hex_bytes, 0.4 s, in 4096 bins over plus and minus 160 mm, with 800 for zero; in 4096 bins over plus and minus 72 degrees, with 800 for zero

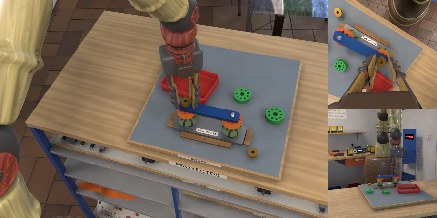R -15 737 621, 0 100 1, -98 0 -21, 33. Camera 868, -7 78 62, 100 9 0

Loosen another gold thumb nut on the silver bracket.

8017FB8057FE802A36DCF
